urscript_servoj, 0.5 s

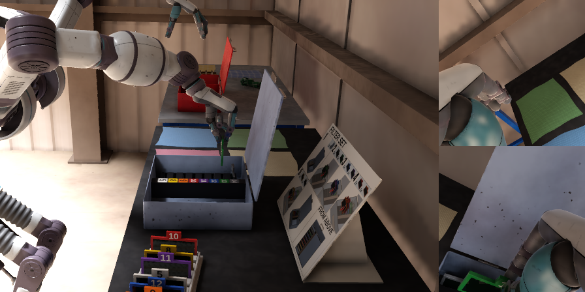R joints -6 134 42 106 -100 54 -109, 820 -277 1039, 6 1 -100, 98 -19 6, 0, tips 22 48 153, 25 68 155, 9 56 78. L joints 21 131 40 103 111 -68 39, 686 307 1282, 0 0 -100, -100 0 0, 119, tips 21 13 152, 30 -130 154, 6 -130 154. Torso joints 304. Base. Camera 745 -1747 1535, 4 94 -34, 100 -3 3
servoj([-0.1134, 2.3354, 0.7359, 1.8423, -1.7490, 0.9371, -1.9053]) # right
rq_move(255) # right
set_thumb([0.022, 0.048, 0.153]) # right
set_index([0.025, 0.068, 0.155]) # right
set_middle([0.009, 0.056, 0.078]) # right
servoj([0.3643, 2.2797, 0.6932, 1.8008, 1.9347, -1.1809, 0.6759]) # left
rq_move(0) # left
set_thumb([0.021, 0.013, 0.152]) # left
set_index([0.030, -0.130, 0.154]) # left
set_middle([0.006, -0.130, 0.154]) # left
set_torso([0.304])
set_base([0.000, 0.000, 0.0000])

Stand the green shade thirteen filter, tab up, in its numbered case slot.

servoj([-0.1740, 2.3654, 0.7547, 1.8423, -1.7915, 0.8944, -1.8769]) # right
set_thumb([0.025, 0.065, 0.147]) # right
set_index([0.028, 0.051, 0.148]) # right
set_middle([0.009, 0.056, 0.079]) # right
servoj([0.3638, 2.2792, 0.6931, 1.8015, 1.9347, -1.1800, 0.6765]) # left
set_base([0.000, 0.000, 0.0002])
